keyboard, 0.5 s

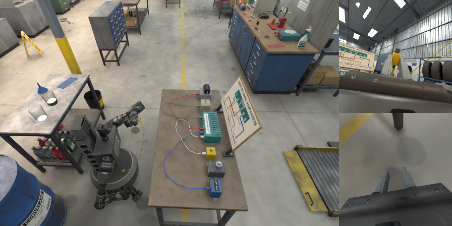R -329 1978 647, 46 84 -28, -53 0 -85, 35. L -287 1101 1017, 63 -65 -43, -57 0 -82, 19. Base. Camera 2163, -1 71 70, 100 2 0

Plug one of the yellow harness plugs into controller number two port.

L> a4 r17 w1 k1 l1 x19
